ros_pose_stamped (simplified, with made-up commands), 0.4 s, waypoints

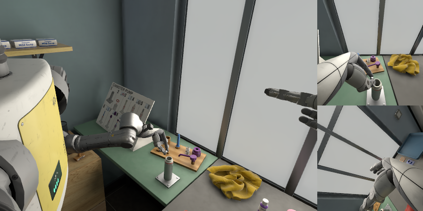R 607 -80 1451, -3 100 -9, 91 -1 -41, 104, tips 9 -10 133, 25 112 135, 7 113 135, -11 113 131. L 488 358 1018, 40 -36 -84, -67 -75 0, 1, tips 17 -38 134, 18 -62 135, 7 -48 68, -11 -46 61. Base. Camera 238 -372 1598, 25 88 -41, 97 -26 4
right_pose: {position: {x: 0.6065, y: -0.0796, z: 1.4512}, orientation: {x: -0.613, y: -0.413, z: -0.357, w: 0.571}}
right_gripper: {position: 0.1037}
right_thumb: {thumb_x: 0.0088, thumb_y: -0.0100, thumb_z: 0.1331}
right_index: {index_x: 0.0249, index_y: 0.1123, index_z: 0.1349}
right_middle: {middle_x: 0.0065, middle_y: 0.1127, middle_z: 0.1353}
right_ring: {ring_x: -0.0114, ring_y: 0.1131, ring_z: 0.1313}
left_pose: {position: {x: 0.4880, y: 0.3578, z: 1.0179}, orientation: {x: 0.896, y: -0.342, z: 0.264, w: 0.099}}
left_gripper: {position: 0.0006}
left_thumb: {thumb_x: 0.0165, thumb_y: -0.0382, thumb_z: 0.1339}
left_index: {index_x: 0.0179, index_y: -0.0618, index_z: 0.1353}
left_middle: {middle_x: 0.0074, middle_y: -0.0482, middle_z: 0.0682}
left_ring: {ring_x: -0.0107, ring_y: -0.0465, ring_z: 0.0606}
base: {forward: 0.0000, left: 0.0000, turn_left: 0.000}

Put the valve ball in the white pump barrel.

right_pose: {position: {x: 0.6063, y: -0.0798, z: 1.4512}, orientation: {x: -0.613, y: -0.413, z: -0.356, w: 0.571}}
right_index: {index_x: 0.0249, index_y: 0.1122, index_z: 0.1349}
right_ring: {ring_x: -0.0114, ring_y: 0.1130, ring_z: 0.1314}
left_pose: {position: {x: 0.4885, y: 0.3557, z: 1.0147}, orientation: {x: 0.896, y: -0.342, z: 0.263, w: 0.099}}
left_gripper: {position: 0.0000}
left_thumb: {thumb_x: 0.0169, thumb_y: -0.0481, thumb_z: 0.1304}
left_index: {index_x: 0.0190, index_y: -0.0520, index_z: 0.1316}
left_middle: {middle_x: 0.0073, middle_y: -0.0477, middle_z: 0.0685}
left_ring: {ring_x: -0.0106, ring_y: -0.0459, ring_z: 0.0607}
